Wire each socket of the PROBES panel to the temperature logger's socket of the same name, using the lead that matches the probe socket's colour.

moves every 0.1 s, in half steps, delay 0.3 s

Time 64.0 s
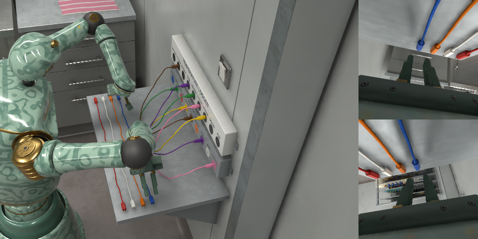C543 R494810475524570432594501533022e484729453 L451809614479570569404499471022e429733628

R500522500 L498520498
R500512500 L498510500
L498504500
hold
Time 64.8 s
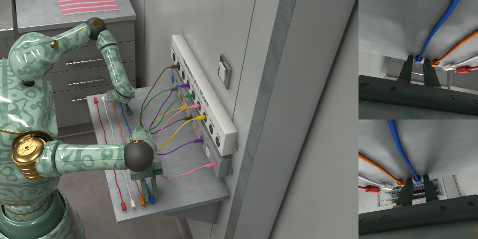C543 R494818475523569432595500532022e486735455 L451816614479570569404500471022e430738628

R500496500 L500496500
R500478504502498500500 L504482502500504498500
R499452510502492498500 L508462501500510498500
R499424526502480496500 L518448502500520496500
R500406542501470494500 L526442503502530496500
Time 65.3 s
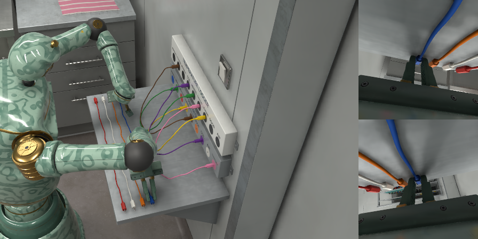C543 R494818475523569432595500532013e486735455 L451816614479569569404500471013e431738627

R501402556503466494500e478428518 L533438505501536494500e478452506
R501410568503464494500e476438524 L535438505501536494500
R502422580503462492500e477446534 L535438505501536494500
R501432592505462491500 L533438505501536494500
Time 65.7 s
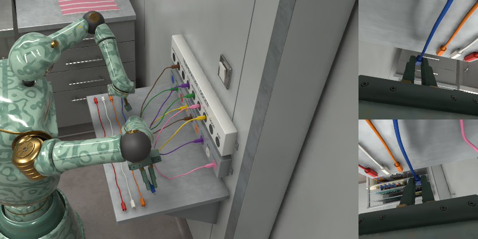C543 R495804481534570437589497545013e483723456 L454807615491570571401503485013e428730628

R502446600505464493500 L533436505499536494500
R500460604506464495500 L533440505499536494500
R503468608506464495500 L535440507499536494500
R501470610508464495500 L535444507499536494500
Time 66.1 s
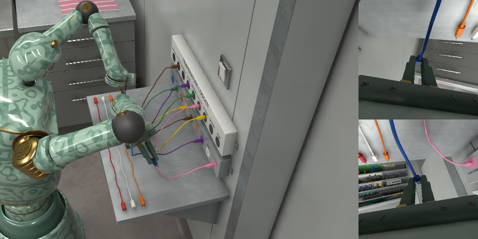C543 R496787497553569451574491567013e478711463 L462794616513569571401507511013e422720630

R501470612508464495500e488500545 L535452507497536494500
R501470610508464495500e492506541 L537464506497536494500
R503472610508466497500 L539480506497536494500
R503470610510466497500 L543490506497536494500
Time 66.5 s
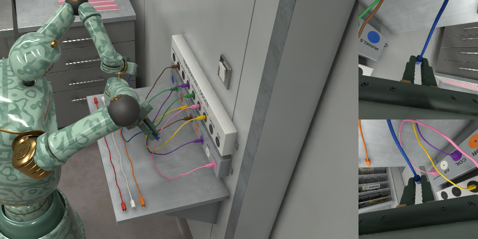C543 R496779520566569469554486583013e474707475 L469782617534569564408511537013e412714635

R501472610510464497500 L543506506497536494500
R503472610508464497500 L545518506497536494500
R503472610508464499500 L547532505496536496500
R505472610510464499500 L549540507496538496500
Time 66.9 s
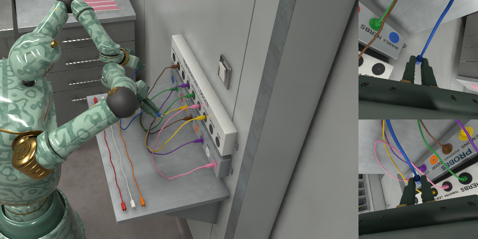C543 R496773543573568490532480593013e472708484 L478777618552569551421515560013e403717641

R509474610510464499500 L549546505496538496500
R516478607510462499500e507542529 L549548505496538496500
R537492595510460501500e520554516 L549550505494536497500
R556506577510462501500 L547548503494534497500
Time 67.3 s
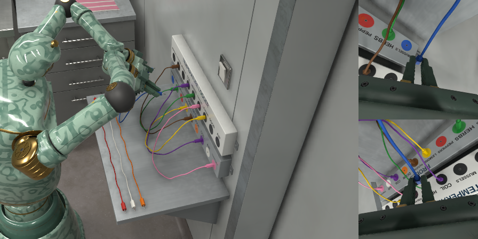C543 R497767567573567513507474596013e470711491 L488783619565568533440520578013e399725646

R561514550508470501500 L538538502496528498500
R553516527506478499500 L526526501496520500500
R531510509504488500500 L512512499498510500500
R512504501
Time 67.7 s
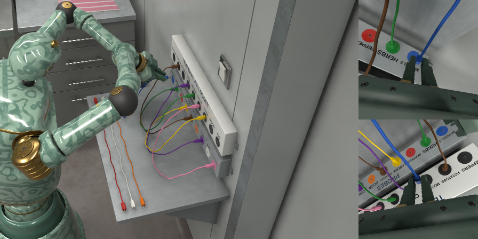C543 R504765587566566535481469593013e472720496 L498792619573567512463524590013e399734648

hold
L498500500
hold
hold
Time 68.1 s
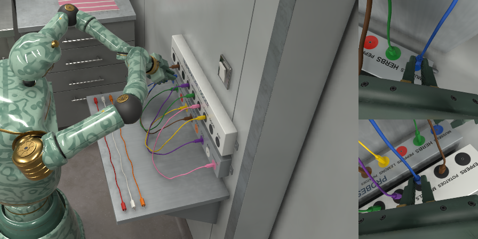C543 R511767591562565544472466590013e475726495 L502796620574567504471526592013e400735648

hold
R502500498 L500498500
R506500499 L506500499500502500500
R508500501500498500500 L510500501
R508500501 L510500501
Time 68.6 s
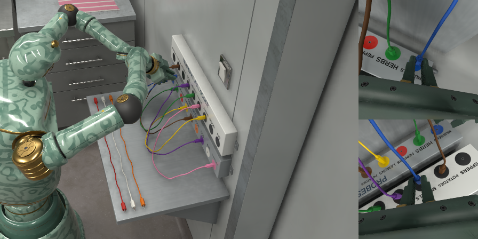C543 R511768591562565544472466590013e475726495 L502796620574567505471526592013e400735648

R510500501 L508500501
R510498501 L508500501
R508498503 L508500501
R508498503 L508498503
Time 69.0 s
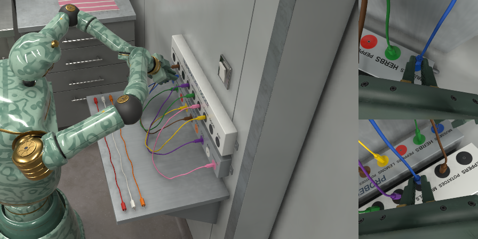C543 R513768591561565544471466590013e475727495 L504796620574567504472526592013e401735647

R510498503 L510498503
R512500503 L512500503
R512500503 L512500503
R517500504 L515500505
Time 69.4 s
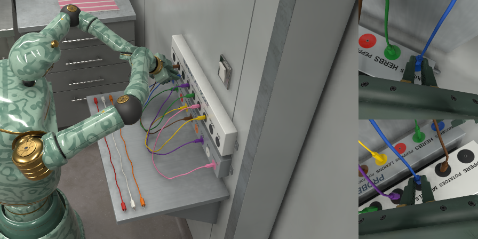C543 R515768592561565544471466590013e475728496 L506796621574567504472526592013e403735646

R518500504 L515500505
R517500504 L517502504
R521502506 L521502506
R525502506 L523502508
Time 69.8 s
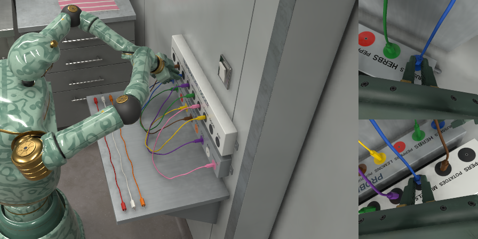C543 R516768592561566544471466590013e474728496 L507796621574567504472526592013e404735646

R529502507 L525502510
R531502509 L525502510
R529502507
L525504508
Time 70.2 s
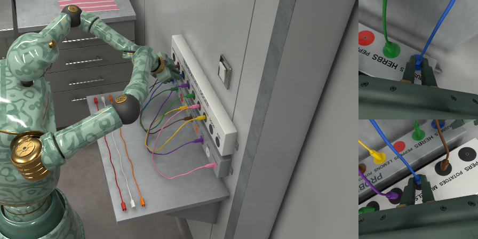C543 R516768593560566544472466590013e474729497 L508796621574568504472526592013e406735645

hold
hold
R512502503 L510502503
R502504498504500498510 L498502500500500496510
